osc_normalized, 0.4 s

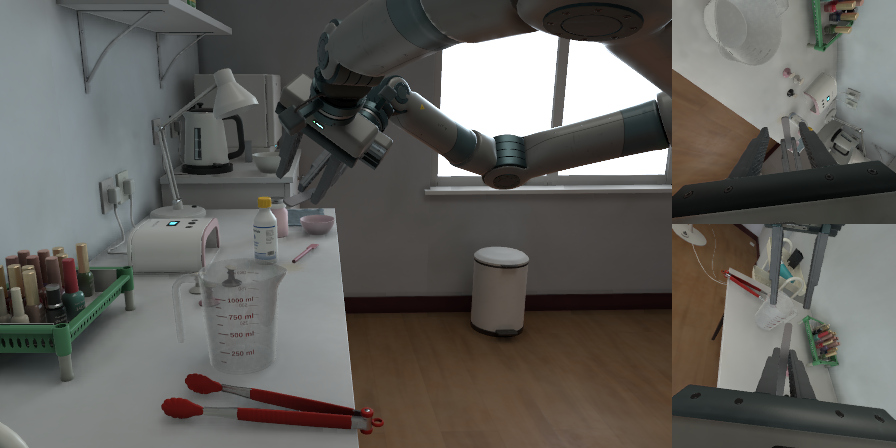R 679 253 888, 15 81 -57, 81 22 54, 16. L 630 350 919, 59 -41 -69, 80 21 56, 55. Camera 133 1058 1071, 51 -83 -25, -85 -52 0

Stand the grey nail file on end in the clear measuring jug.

[-0.005, 0.005, 0.002, 0.000, 0.000, 0.000, 1.00, -0.001, -0.001, -0.004, 0.000, 0.000, 0.000, 0.13]
